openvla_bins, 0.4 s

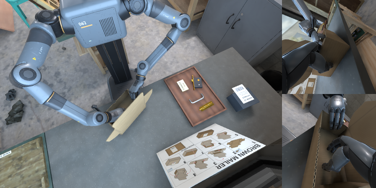R -141 145 895, 7 38 92, 90 -43 11, 52, tips 17 14 123, 27 81 125, 6 83 125, -16 80 121. L -27 30 912, 23 80 56, 73 -52 44, 4, tips 18 -38 123, 25 -58 123, 6 -58 125, -14 -60 121. Base. Camera 1690, -7 -38 -92

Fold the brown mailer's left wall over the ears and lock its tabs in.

128 128 128 128 128 128 134 128 128 128 128 128 127 128 127 128 128 128 128 126 132 132 126 155 101 0 128 128 128 128 128 128 128 128 128 128 128 128 128 128 128
